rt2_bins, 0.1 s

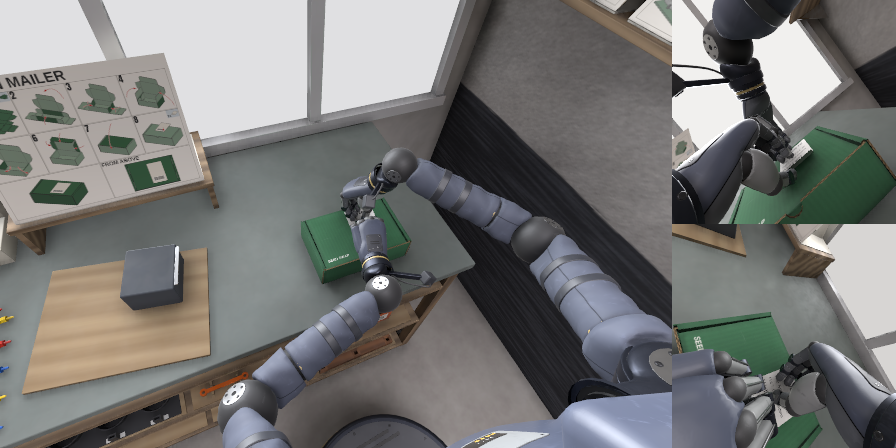R 635 -156 90, -16 -11 -98, 84 51 -20, 12, tips 15 33 125, 21 60 125, 4 60 125, -12 61 122, -27 63 109. L 577 -155 100, 59 -23 -77, -72 28 -63, 10, tips 15 -28 125, 16 -63 125, 6 -43 73, -10 -41 65, -22 -40 58. Base. Camera 192 187 810, 50 -32 -81, -45 -89 7

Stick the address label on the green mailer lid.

0 128 128 128 128 128 128 206 128 128 128 128 128 128 128 128 128 128 128 128 128 128 128 127 128 128 132 136 127 233 128 127 128 128 128 128 128 128 128 128 129 128 127 129 128 128 128 128
